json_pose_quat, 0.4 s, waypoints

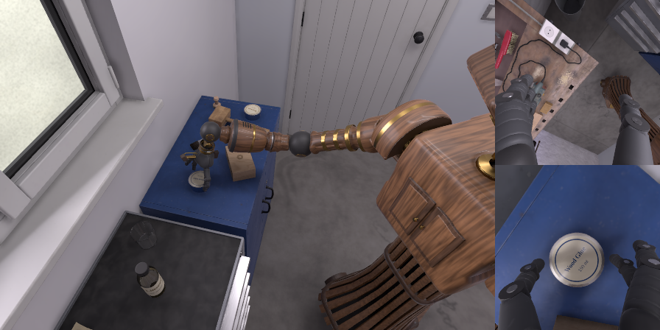R 661 -559 951, 32 5 -95, 17 -98 0, 102, tips 0 -62 145, 23 87 140, 0 58 147, -23 88 140. L 509 688 1335, 0 0 -100, 0 -100 0, 126, tips 0 76 145, 23 -74 147, 0 -74 147, -23 -74 147. Camera 704 226 1925, -20 -61 -76, -95 32 -1
{"right": {"position": [0.661, -0.559, 0.951], "rotation": [0.012, -0.983, -0.086, -0.162], "gripper": 0.102, "thumb": [0.000, -0.062, 0.145], "index": [0.023, 0.087, 0.140], "middle": [0.000, 0.058, 0.147], "ring": [-0.023, 0.088, 0.140]}, "left": {"position": [0.509, 0.688, 1.335], "rotation": [0.000, -1.000, 0.000, 0.000], "gripper": 0.126, "thumb": [0.000, 0.076, 0.145], "index": [0.023, -0.074, 0.147], "middle": [0.000, -0.074, 0.147], "ring": [-0.023, -0.074, 0.147]}}

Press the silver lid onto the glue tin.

{"right": {"position": [0.661, -0.557, 0.964], "rotation": [0.013, -0.982, -0.086, -0.165], "gripper": 0.076, "thumb": [0.000, -0.054, 0.145], "index": [0.023, 0.102, 0.129], "middle": [0.000, 0.038, 0.147], "ring": [-0.023, 0.103, 0.129]}, "left": {"position": [0.508, 0.688, 1.335]}}
